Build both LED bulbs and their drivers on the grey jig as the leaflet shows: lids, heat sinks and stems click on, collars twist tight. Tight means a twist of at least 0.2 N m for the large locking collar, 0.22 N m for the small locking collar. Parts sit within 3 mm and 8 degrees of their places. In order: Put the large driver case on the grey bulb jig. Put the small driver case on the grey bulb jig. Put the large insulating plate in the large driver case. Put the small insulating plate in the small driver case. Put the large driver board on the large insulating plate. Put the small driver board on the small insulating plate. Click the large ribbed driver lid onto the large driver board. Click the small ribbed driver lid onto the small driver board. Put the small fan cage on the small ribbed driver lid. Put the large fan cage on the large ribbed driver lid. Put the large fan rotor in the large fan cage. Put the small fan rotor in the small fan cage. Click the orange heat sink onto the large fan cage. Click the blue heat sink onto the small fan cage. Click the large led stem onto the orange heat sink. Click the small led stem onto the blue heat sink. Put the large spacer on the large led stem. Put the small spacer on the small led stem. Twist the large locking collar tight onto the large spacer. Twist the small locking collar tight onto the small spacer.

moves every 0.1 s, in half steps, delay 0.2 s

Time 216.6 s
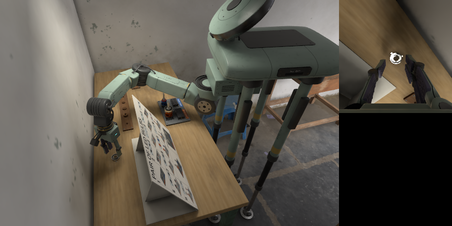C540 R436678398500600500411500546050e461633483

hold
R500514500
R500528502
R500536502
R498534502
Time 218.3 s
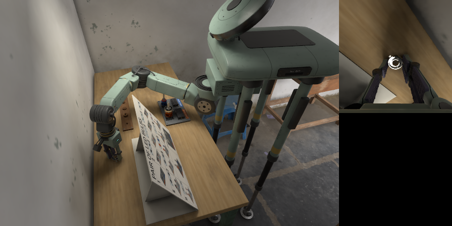C540 R436686398500600500411500546036e461637484

hold
hold
R500482504
R501464514500496500500
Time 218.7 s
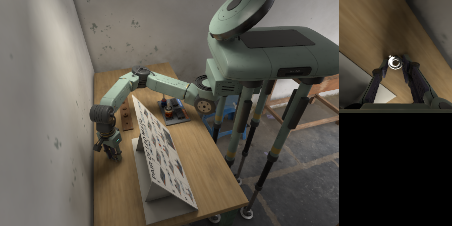C540 R436686398500600500411500546035e461637484

R503450542500492500500
R505448574500488500500
R510450601500484500500e545472585
R517456615500482500500e560466598
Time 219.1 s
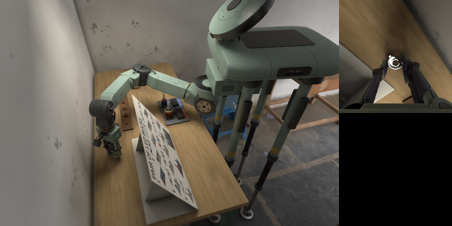C540 R437680402500600500410500544035e462635487

R527462620500484498500
R533464620500484498500
R539470617502482498500e580484591
R547472615502482498500e593480588
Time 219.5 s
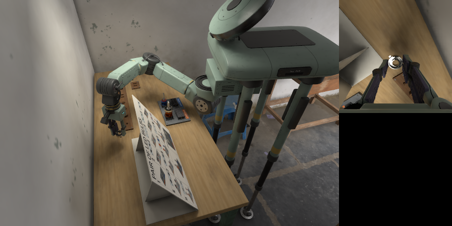C540 R440671425499600499406499533035e474629507

R559472614502482498500e597490584
R565474612500482498500e609488579
R571478609502482498500e616492573
R578480603502482498500e628486562
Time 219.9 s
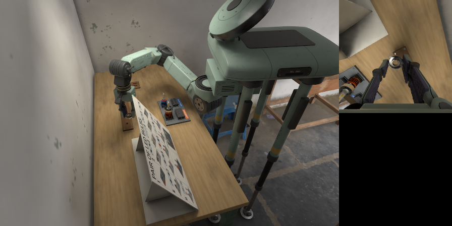C540 R450664448499600499402499521035e492628525

R584482593500482498500e627498552
R589482590500482498500e640496543
R595484586500482498500e654490530
R595488578502484498500e647496517
